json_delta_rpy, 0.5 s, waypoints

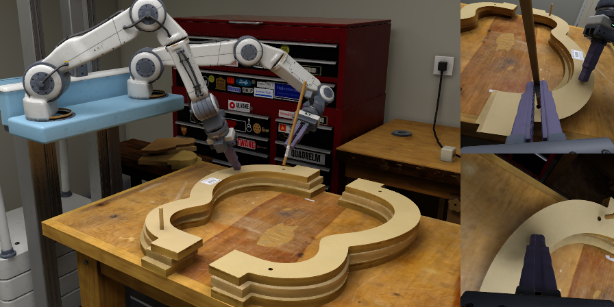R 608 233 933, 7 52 -85, 92 31 26, 0. L 730 346 998, 5 -88 -47, -96 -17 22, 7. Camera 1533 -992 1449, -59 75 -30, 79 61 0

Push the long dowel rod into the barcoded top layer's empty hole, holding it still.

{"right": {"position": {"x": 0.1, "y": 0.1, "z": -4.1}, "rotation": {"roll": -0.2, "pitch": 0.0, "yaw": 0.0}}, "left": {"position": {"x": -1.0, "y": 0.6, "z": -13.7}, "grip": 0.00}}
